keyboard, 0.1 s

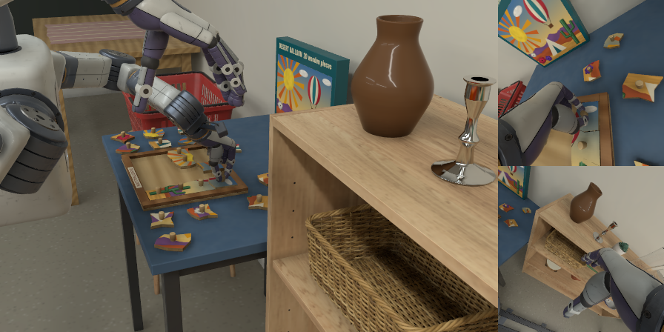R -79 205 652, 0 100 0, 93 0 37, 96, tips 15 -12 123, 21 106 124, 4 106 125, -13 107 122, -28 104 102. L -66 588 1227, 0 100 0, -67 0 -74, 1, tips 15 -36 124, 16 -59 126, 7 -45 62, -10 -42 56, -22 -42 51. Camera 624, 0 42 91, 100 0 0

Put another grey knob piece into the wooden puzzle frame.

L> f2 x1
